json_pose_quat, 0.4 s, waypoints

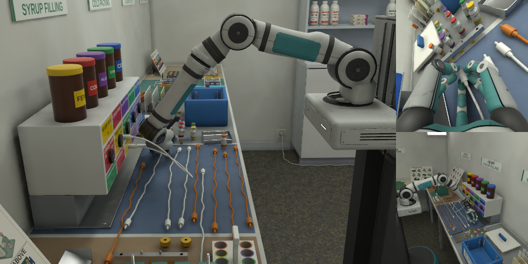R 659 -233 835, -4 -85 -52, 10 51 -85, 22, tips 0 -20 146, 17 -6 145, 11 15 145, -11 15 145, -18 -6 145. Base. Camera 496 1192 1375, 2 -94 -33, -100 -2 -2
{"arm": {"position": [0.659, -0.233, 0.835], "rotation": [0.006, 0.055, 0.870, -0.491], "gripper": 0.022, "thumb": [0.000, -0.020, 0.146], "index": [0.017, -0.006, 0.145], "middle": [0.011, 0.015, 0.145], "ring": [-0.011, 0.015, 0.145], "little": [-0.018, -0.006, 0.145]}, "base": [0.000, 0.000, 0.000]}

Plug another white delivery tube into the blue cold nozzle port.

{"arm": {"position": [0.659, -0.232, 0.835], "rotation": [0.008, 0.058, 0.861, -0.505], "gripper": 0.018, "thumb": [0.000, -0.016, 0.147], "index": [0.016, -0.005, 0.147], "middle": [0.010, 0.013, 0.146], "ring": [-0.009, 0.012, 0.146], "little": [-0.016, -0.005, 0.147]}}
